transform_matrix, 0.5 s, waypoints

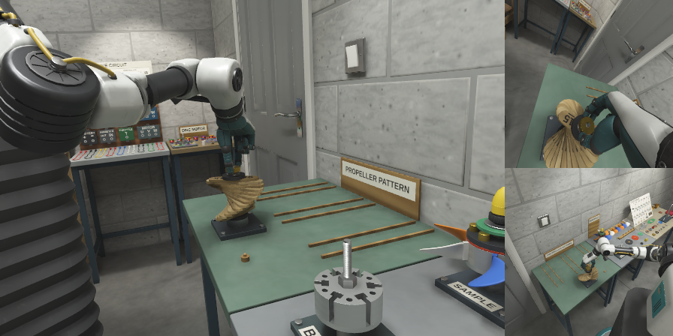R 398 -337 153, -1 1 -100, 86 52 -1, 27, tips 15 25 124, 24 66 126, 6 68 125, -10 40 63, -21 39 56. Base. Camera -148 -867 322, 74 63 -22, 64 -77 -7
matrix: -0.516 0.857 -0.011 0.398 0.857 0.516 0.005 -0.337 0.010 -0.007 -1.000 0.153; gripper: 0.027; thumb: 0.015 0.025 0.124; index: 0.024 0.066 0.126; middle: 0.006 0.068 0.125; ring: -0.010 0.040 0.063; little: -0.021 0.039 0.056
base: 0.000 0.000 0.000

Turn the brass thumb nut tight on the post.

matrix: 0.477 0.879 -0.006 0.400 0.879 -0.477 0.005 -0.338 0.001 -0.007 -1.000 0.153; gripper: 0.012; thumb: 0.016 0.037 0.121; index: 0.023 0.057 0.123; middle: 0.006 0.060 0.122; ring: -0.010 0.041 0.058; little: -0.021 0.040 0.053
base: 0.000 0.000 -0.001
